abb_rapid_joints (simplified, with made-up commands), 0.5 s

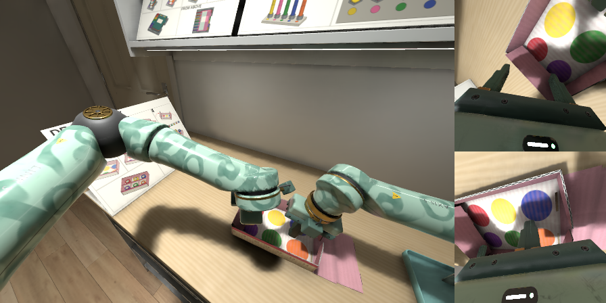R joints 94 42 -85 116 -128 94 59, 487 -117 814, 7 21 -98, -23 -95 -22, 0. L joints 116 13 -105 113 -145 102 -9, 517 22 859, 48 7 -87, -86 -16 -49, 81. Torso joints 188. Base. Camera 223 18 1239, 82 17 -55, 21 -98 0
T_ROB_R: MoveAbsJ [94.0,42.0,-84.9,116.2,-127.9,94.1,59.3], v10, fine, tool0;
T_ROB_R: g_MoveTo 0.0;
T_ROB_L: MoveAbsJ [116.2,13.5,-104.7,112.7,-144.8,101.6,-9.0], v10, fine, tool0;
T_ROB_L: g_MoveTo 80.9;
Set_torso [187.5];
Set_base [0.0,0.0,0.0];

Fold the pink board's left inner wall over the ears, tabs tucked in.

T_ROB_R: MoveAbsJ [93.4,41.9,-85.2,115.9,-128.2,93.7,59.3], v10, fine, tool0;
T_ROB_R: g_MoveTo 0.4;
T_ROB_L: MoveAbsJ [115.2,17.5,-104.2,115.4,-142.5,93.1,-19.1], v40, fine, tool0;
Set_base [0.0,-0.1,0.0];
